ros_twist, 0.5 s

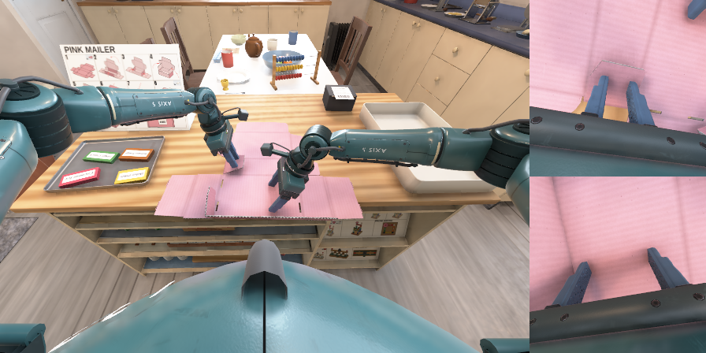R 445 -25 818, 0 42 -91, 100 0 0, 80. L 572 97 836, -2 -30 -95, -100 2 2, 27. Base. Head 0 48. Camera 107 0 1273, 67 0 -74, 0 -100 0

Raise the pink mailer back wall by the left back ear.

right_twist: {linear: {x: 0.000, y: 0.000, z: 0.000}, angular: {x: 0.00, y: 0.00, z: 0.00}}
right_gripper: {position: 0.080}
left_twist: {linear: {x: 0.002, y: 0.032, z: 0.021}, angular: {x: 0.14, y: -0.01, z: 0.00}}
left_gripper: {position: 0.069}
cmd_vel: {linear: {x: 0.000, y: 0.000}, angular: {z: 0.000}}
head: {pan: 0.00, tilt: 0.00}
